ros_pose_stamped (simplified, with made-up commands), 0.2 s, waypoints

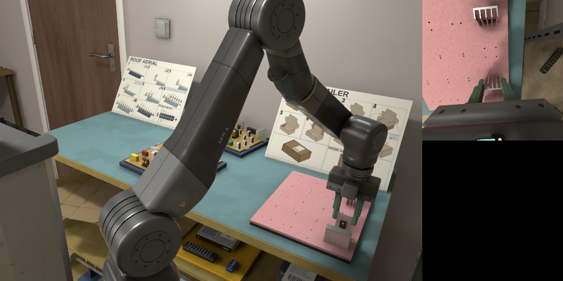R 499 -278 56, 0 0 -100, 1 -100 0, 36. Base. Camera -286 -362 568, 77 49 -41, 54 -84 3
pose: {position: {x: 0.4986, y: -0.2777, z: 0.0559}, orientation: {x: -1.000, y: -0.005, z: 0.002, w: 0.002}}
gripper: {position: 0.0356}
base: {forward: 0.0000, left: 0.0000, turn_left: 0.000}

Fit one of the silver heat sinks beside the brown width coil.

pose: {position: {x: 0.5007, y: -0.2679, z: 0.0861}, orientation: {x: -1.000, y: -0.005, z: 0.003, w: 0.003}}
gripper: {position: 0.0286}
base: {forward: 0.0000, left: 0.0001, turn_left: 0.000}
